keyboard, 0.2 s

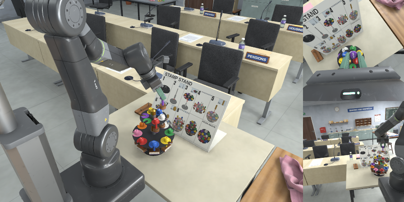R 36 523 836, 43 89 14, 32 0 -95, 24. Base. Camera 850, -1 55 83, 100 2 0

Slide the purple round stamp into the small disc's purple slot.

> a54 r12 w17 e10 x23
